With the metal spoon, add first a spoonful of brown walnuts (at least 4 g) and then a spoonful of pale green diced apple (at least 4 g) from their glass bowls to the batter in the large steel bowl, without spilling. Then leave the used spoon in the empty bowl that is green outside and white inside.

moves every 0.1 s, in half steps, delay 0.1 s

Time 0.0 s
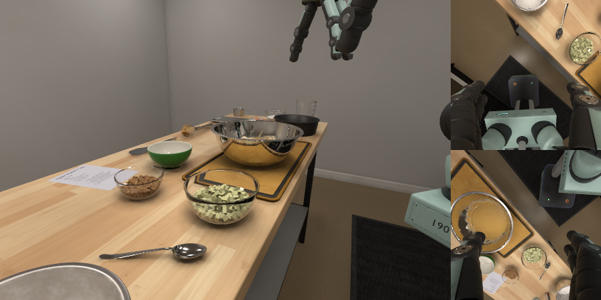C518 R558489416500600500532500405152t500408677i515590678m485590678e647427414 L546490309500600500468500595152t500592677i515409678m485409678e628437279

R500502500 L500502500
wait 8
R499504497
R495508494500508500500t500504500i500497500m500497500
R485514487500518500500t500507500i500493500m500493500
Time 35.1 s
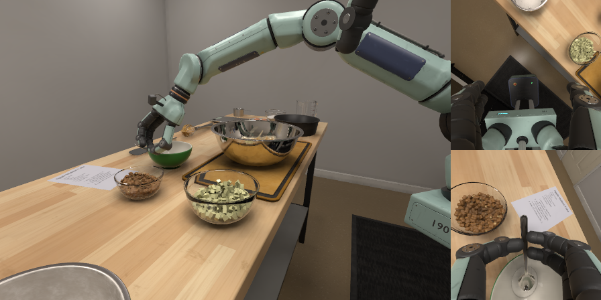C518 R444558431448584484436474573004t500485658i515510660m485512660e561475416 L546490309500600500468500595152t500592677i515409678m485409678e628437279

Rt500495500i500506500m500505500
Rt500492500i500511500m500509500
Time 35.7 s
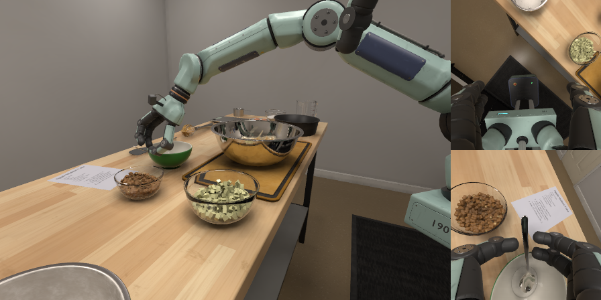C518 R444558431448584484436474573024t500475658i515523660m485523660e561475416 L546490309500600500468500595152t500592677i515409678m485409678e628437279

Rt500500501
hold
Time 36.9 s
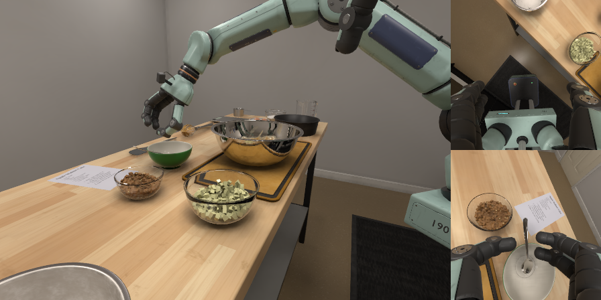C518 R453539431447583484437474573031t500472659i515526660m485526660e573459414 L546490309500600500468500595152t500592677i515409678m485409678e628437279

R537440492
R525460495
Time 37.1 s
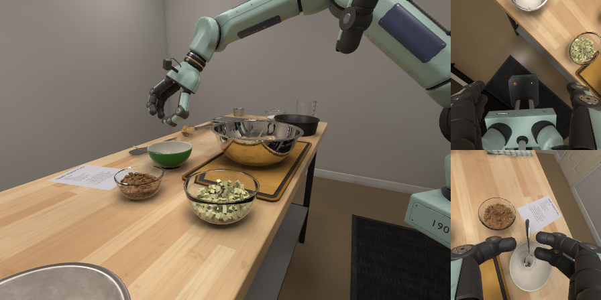C518 R457531430447583484437474573031t500472659i515526660m485526660e578454414 L546490309500600500468500595152t500592677i515409678m485409678e628437279

R512480496
hold
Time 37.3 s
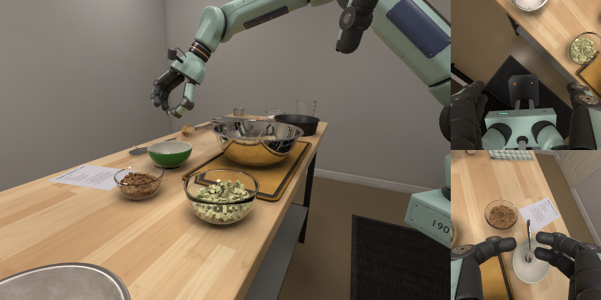C518 R460527429447583484437474573031t500472659i515526660m485526660e579452414 L546490309500600500468500595152t500592677i515409678m485409678e628437279

hold
R500502500
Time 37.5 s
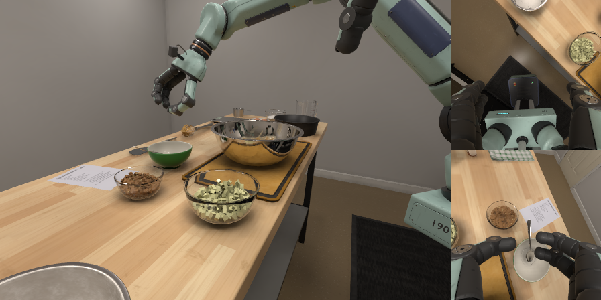C518 R460527429447584484436474573031t500472659i515526660m485526660e579452414 L546490309500600500468500595152t500592677i515409678m485409678e628437279

hold
hold
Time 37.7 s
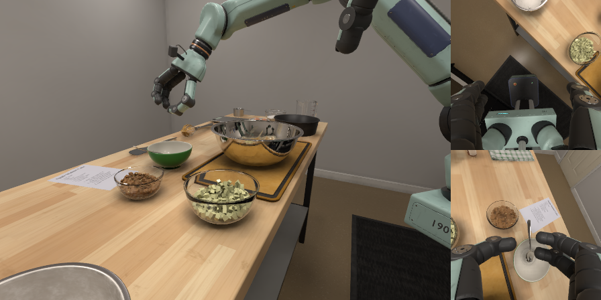C518 R460527429448584484436474573031t500472659i515526660m485526660e579452414 L546490309500600500468500595152t500592677i515409678m485409678e628437279

hold
hold
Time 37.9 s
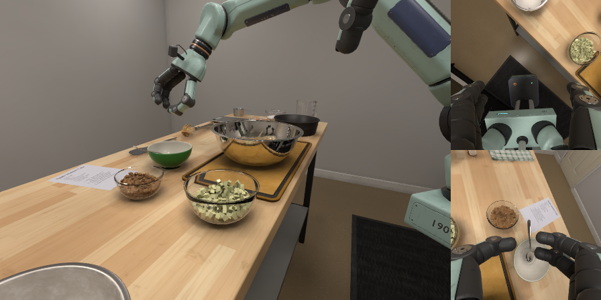C518 R460527429448584484436474573031t500472659i515526660m485526660e579452414 L546490309500600500468500595152t500592677i515409678m485409678e628437279

hold
hold
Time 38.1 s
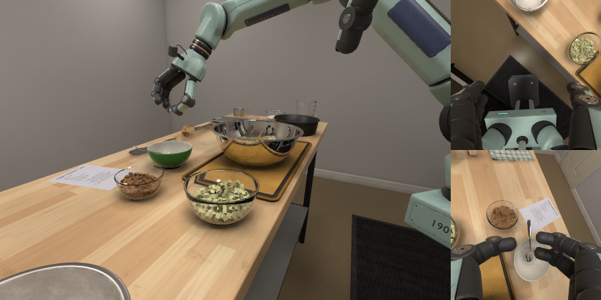C518 R460527429448584484436474573031t500472659i515526660m485526660e579452414 L546490309500600500468500595152t500592677i515409678m485409678e628437279

hold
hold
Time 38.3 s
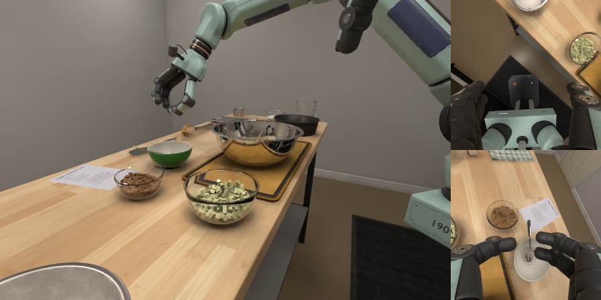C518 R460527429448584484436474573031t500472659i515526660m485526660e579452414 L546490309500600500468500595152t500592677i515409678m485409678e628437279

hold
hold
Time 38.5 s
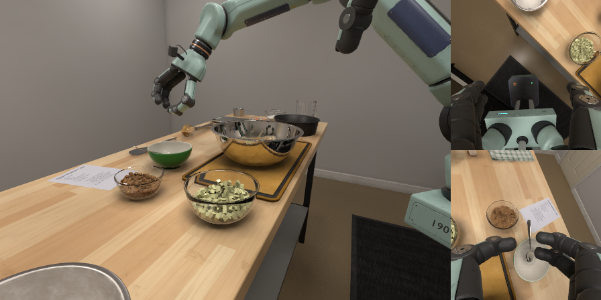C518 R460527429448584484436474573031t500472659i515526660m485526660e579452414 L546490309500600500468500595152t500592677i515409678m485409678e628437279

hold
hold
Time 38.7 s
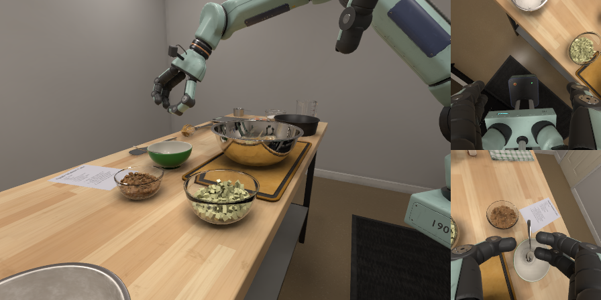C518 R460527429448584484436474573031t500472659i515526660m485526660e579452414 L546490309500600500468500595152t500592677i515409678m485409678e628437279

hold
hold
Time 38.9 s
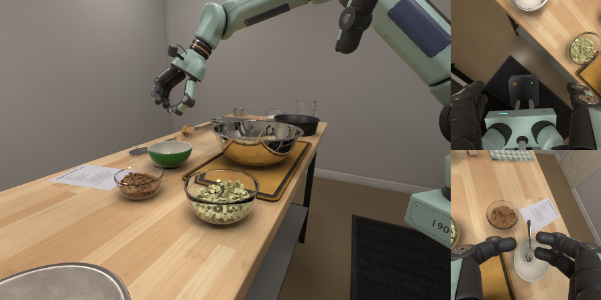C518 R460527429448584484436474573031t500472659i515526660m485526660e579452414 L546490309500600500468500595152t500592677i515409678m485409678e628437279

done
